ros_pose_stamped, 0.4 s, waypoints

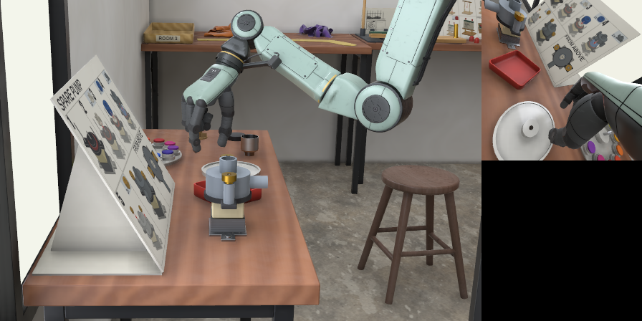R 536 -61 67, 1 0 -100, 67 74 0, 31, tips 19 22 149, 19 91 150, 8 52 89, -13 49 80. Base. Camera 331 1424 466, 9 -96 -28, -100 -10 2
pose: {position: {x: 0.5358, y: -0.0614, z: 0.0669}, orientation: {x: 0.360, y: 0.933, z: 0.000, w: 0.003}}
gripper: {position: 0.0309}
thumb: {thumb_x: 0.0193, thumb_y: 0.0215, thumb_z: 0.1485}
index: {index_x: 0.0193, index_y: 0.0911, index_z: 0.1503}
middle: {middle_x: 0.0079, middle_y: 0.0519, middle_z: 0.0894}
ring: {ring_x: -0.0132, ring_y: 0.0485, ring_z: 0.0797}
base: {forward: 0.0000, left: 0.0000, turn_left: 0.000}

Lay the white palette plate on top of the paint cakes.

pose: {position: {x: 0.4903, y: -0.0606, z: 0.0447}, orientation: {x: 0.420, y: 0.907, z: 0.000, w: 0.001}}
gripper: {position: 0.0313}
thumb: {thumb_x: 0.0194, thumb_y: 0.0208, thumb_z: 0.1486}
index: {index_x: 0.0192, index_y: 0.0909, index_z: 0.1503}
middle: {middle_x: 0.0078, middle_y: 0.0520, middle_z: 0.0896}
ring: {ring_x: -0.0132, ring_y: 0.0485, ring_z: 0.0798}
base: {forward: 0.0002, left: 0.0000, turn_left: 0.000}
